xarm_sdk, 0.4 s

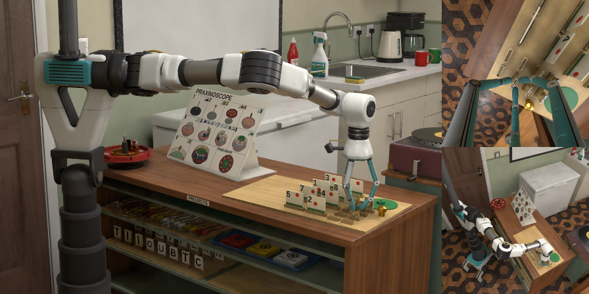R 151 -803 870, 0 0 -100, 90 -44 0, 18, tips 0 -15 199, 13 8 200, -14 8 200. Base. Camera -1827 -902 1543, 94 24 -25, 24 -97 0
arm.set_servo_cartesian([150.6, -802.8, 869.9, 179.8, 0.1, 64.0])
arm.set_gripper_position(87)
arm.move_thumb(0.0, -15.4, 199.2)
arm.move_index(13.2, 7.7, 199.8)
arm.move_middle(-13.5, 7.6, 199.8)
base.move(0.0, 0.0, 0.0)

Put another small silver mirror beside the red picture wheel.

arm.set_servo_cartesian([150.7, -803.2, 869.4, 179.8, 0.1, 64.0])
arm.set_gripper_position(0)
arm.move_thumb(0.0, -6.4, 200.0)
arm.move_index(4.7, 2.6, 199.9)
arm.move_middle(-5.1, 2.5, 199.8)
base.move(0.0, -0.2, 0.0)
